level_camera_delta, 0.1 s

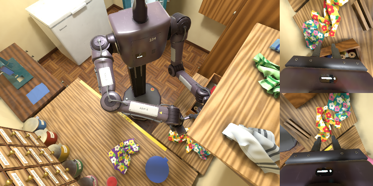R 221 867 127, 33 93 -17, 33 -28 -90, 36. L 367 867 175, 5 96 -28, -33 28 90, 34. Base. Camera 1879, -3 91 41, 100 4 0

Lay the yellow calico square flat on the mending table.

R500502500501501500500 L500503500501500500500 B500500500
